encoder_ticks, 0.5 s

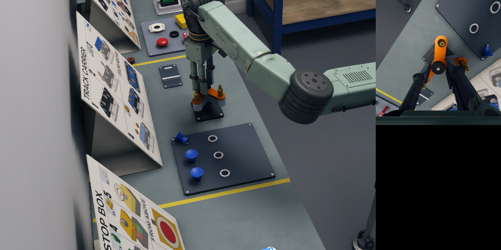R joints -26 103 74 91 76 105 159, 711 -190 94, 0 0 -100, 74 67 0, 36. Torso joints 584. Camera 929 915 923, -11 -75 -66, -97 21 -8
1756,3225,2894,3079,2910,3243,3861,36,584

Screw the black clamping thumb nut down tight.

1751,3247,2915,3080,2890,3221,3556,0,584
